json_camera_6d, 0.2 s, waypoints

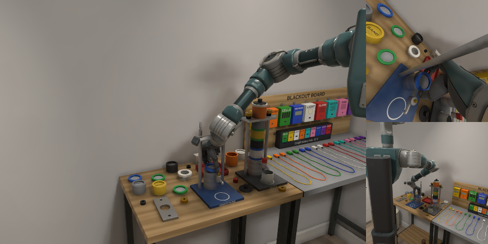R 115 174 1116, 18 92 35, -40 -26 88, 51, tips 16 10 125, 24 76 125, 6 76 125, -10 43 56, -22 42 50. Base. Camera 595, -1 -96 -29
{"arm": {"position": [0.115, 0.174, 1.116], "rotation": [-0.897, 0.296, -0.328, -0.405, -0.255, 0.878], "gripper": 0.051, "thumb": [0.016, 0.010, 0.125], "index": [0.024, 0.076, 0.125], "middle": [0.006, 0.076, 0.125], "ring": [-0.010, 0.043, 0.056], "little": [-0.022, 0.042, 0.050]}, "base": [0.000, 0.000, 0.000]}

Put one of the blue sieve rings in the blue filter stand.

{"arm": {"position": [0.114, 0.173, 1.118], "rotation": [-0.897, 0.295, -0.328, -0.405, -0.258, 0.877], "gripper": 0.036, "thumb": [0.018, 0.035, 0.122], "index": [0.023, 0.062, 0.123], "middle": [0.006, 0.066, 0.123], "ring": [-0.010, 0.044, 0.055], "little": [-0.022, 0.042, 0.050]}, "base": [0.000, 0.000, 0.000]}
